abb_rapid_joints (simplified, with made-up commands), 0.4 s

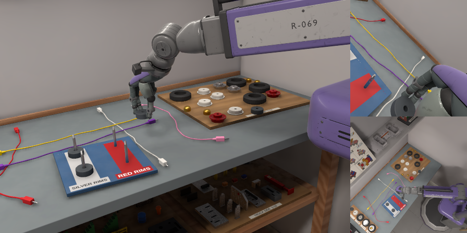R joints -28 80 27 -19 -47 32, 600 261 105, 0 -1 -100, 100 9 0, 35, tips 15 21 122, 24 70 123, 6 70 123, -8 29 65, -17 31 57. Torso joints 714. Base. Camera -196 693 447, 77 -52 -37, -57 -82 -3
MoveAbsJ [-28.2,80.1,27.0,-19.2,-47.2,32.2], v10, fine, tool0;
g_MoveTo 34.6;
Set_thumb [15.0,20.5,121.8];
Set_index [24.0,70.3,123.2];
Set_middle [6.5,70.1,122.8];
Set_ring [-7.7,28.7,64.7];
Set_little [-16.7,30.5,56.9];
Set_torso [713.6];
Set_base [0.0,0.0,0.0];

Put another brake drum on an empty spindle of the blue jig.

MoveAbsJ [-38.6,80.1,20.6,-24.0,-49.9,42.1], v300, fine, tool0;
g_MoveTo 19.6;
Set_thumb [16.1,31.5,119.4];
Set_index [22.9,64.7,122.0];
Set_middle [6.5,66.4,121.6];
Set_ring [-8.0,29.3,63.7];
Set_little [-16.3,30.3,58.2];
